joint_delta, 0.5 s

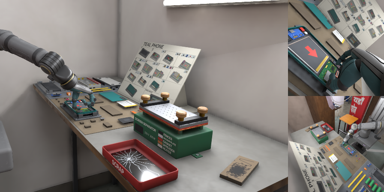R joints -80 53 -104 136 94 55 -73, 440 -24 27, 5 0 -100, 100 -1 5, 16, tips 14 20 91, 14 59 91, 6 37 62. Torso joints 399. Base. Camera 98 -946 353, 53 80 -26, 84 -54 4

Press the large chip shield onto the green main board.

R508497532514535482472499t500501500i500499500m500500500 B500500500
